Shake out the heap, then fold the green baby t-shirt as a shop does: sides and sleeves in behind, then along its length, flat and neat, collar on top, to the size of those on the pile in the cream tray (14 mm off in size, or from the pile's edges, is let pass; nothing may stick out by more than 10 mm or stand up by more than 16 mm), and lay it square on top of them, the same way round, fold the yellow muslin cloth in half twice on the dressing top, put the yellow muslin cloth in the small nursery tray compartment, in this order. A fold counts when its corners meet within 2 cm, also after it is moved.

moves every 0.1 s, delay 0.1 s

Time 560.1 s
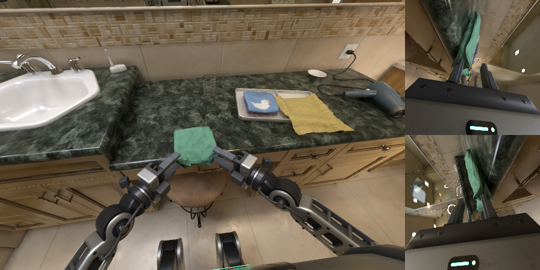C548 R511596315426514566511599491038e601587226 L481596310552514584508401512038e426595197 E494548

R500498500
hold
hold
hold
R499502500 L500502501
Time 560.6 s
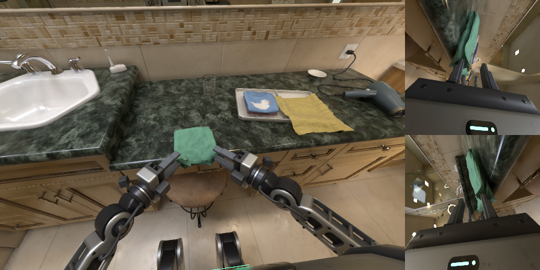C548 R511595315426514566511599491038e601587226 L481596310552514584508401512038e426595197 E494548

R499504501 L501504501
R499505501 L501505501
R499505501 L501504501
R498504502 L501502503
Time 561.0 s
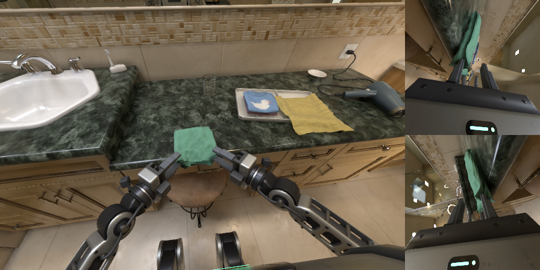C548 R511597315426514566511599491038e601587227 L481597311552514584508401512038e426595198 E494548

R497502504 L502501504
R496501505 L503501506
R496500506 L503501507
R496500506 L503500507
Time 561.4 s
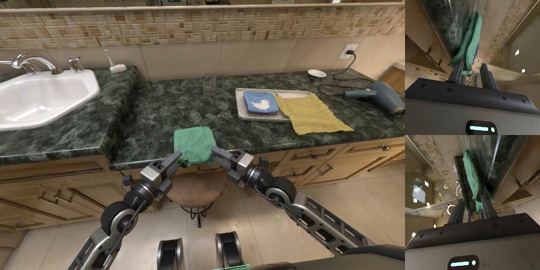C548 R509597317426514566511599491038e599588228 L482598313552514584508401512038e427597200 E494548

R496500505 L502500505
L501500503
hold
hold
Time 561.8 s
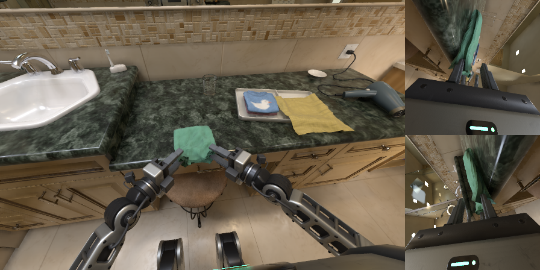C548 R508597318426514566511599491038e598590229 L483598315552514584508401512038e428597201 E494548

R500503500500500500491 L500502499500500500491
R501505500500500500480 L499505499500500500480
R501506500 L499506499
R501506500500500500491 L499506500500500500491
R501506499 L500506499
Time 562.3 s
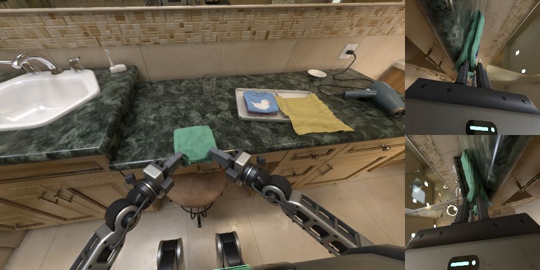C548 R508599318426514566511599491008e599589230 L483600314552514584508401512008e427597201 E494548

R501506499500500500495 L500507499500500500495
R500506499 L500506499
R500505500 L499504500
hold
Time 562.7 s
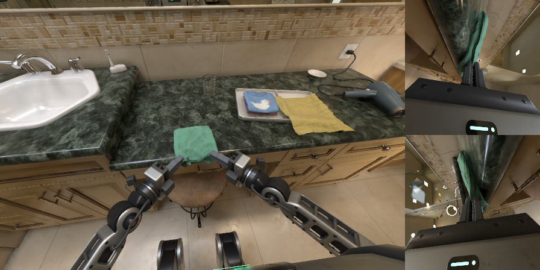C548 R508602318426514566511599491004e599588230 L483602314552514584508401512003e426597201 E494548

L500501500
hold
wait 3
R501497500499500500500 L499497500499500500500
R502493501497500500500 L499493501498500499500
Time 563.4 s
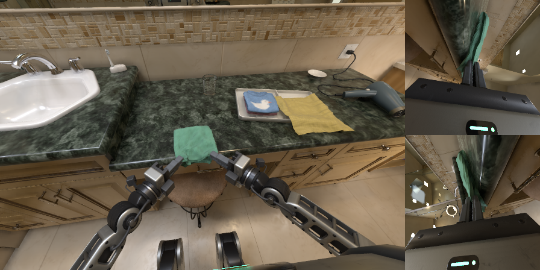C548 R509602318426514565511599491004e600588230 L482602314552514584508401512003e426597201 E494548

R503491502496500499500 L498491501496500499500
R503490502495500499500e497502498 L497490501495500500500
R502489502495500499500e496503499 L498489501495500500500
R501488502494500499500e494504500 L498488502494500499500
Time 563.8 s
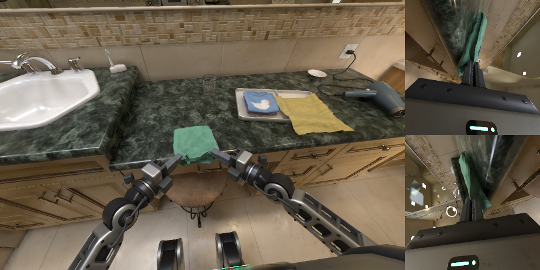C548 R510598319426519564512598485004e598589229 L481598314552519583507402518003e430598201 E494548

R501488503493501499500e492506502 L498487504493500499500
R500487504491501499500 L498487505491500499500
R499486505489500499500 L499486506489500498500
R499486507488500498500 L499485507488500498500
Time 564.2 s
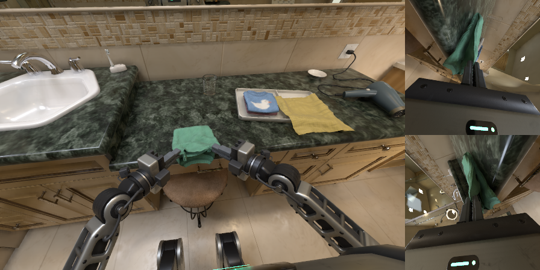C548 R510593320427527562513595473004e594592232 L481593316553528580505405529003e437600206 E494548

R500487508488500498500 L498486508488500498500e508506529
R500486508489500498500 L498486508489500499500e505505531
R499487510490500498500 L499487510490500499500e504504534
R498488512490500498500 L498488512490500499500
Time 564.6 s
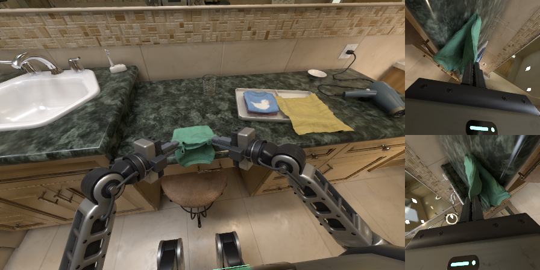C548 R510587323428539557516589458004e591594243 L480587319554539575503411545003e440603219 E494548

R497488514490500499500 L498488514490500498500
R497488515490500499500 L498488515490500498500
R498489515491500499500 L498489516491500499500
R498490514492500498500 L498489515492500499500
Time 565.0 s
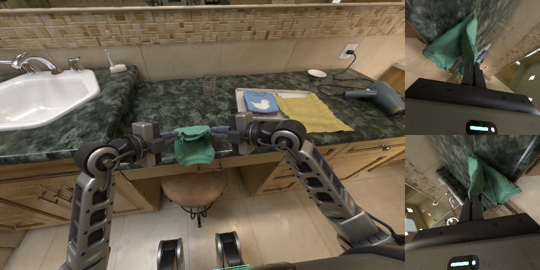C548 R509581330428549550517582445004e588592257 L479581325555548569501418557003e441602236 E494548

R498491512493500499500 L498491513493500499500
R498493510495500499500 L499493510495500500500
R499496506497500500500 L500496505497500500500
L500499501
